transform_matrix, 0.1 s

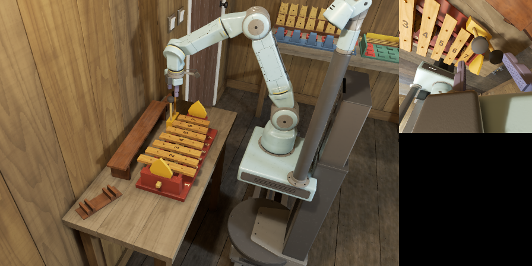R 525 95 258, 0 0 -100, 74 -67 0, 62. Base. Camera 48 1176 979, 25 -74 -62, -93 -35 5
matrix: 0.674 0.739 0.000 0.525 0.739 -0.674 -0.001 0.095 -0.001 0.001 -1.000 0.258; gripper: 0.062
base: 0.000 0.000 0.000

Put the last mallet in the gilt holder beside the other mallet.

matrix: 0.673 0.739 -0.001 0.491 0.739 -0.673 -0.002 0.094 -0.002 0.000 -1.000 0.266
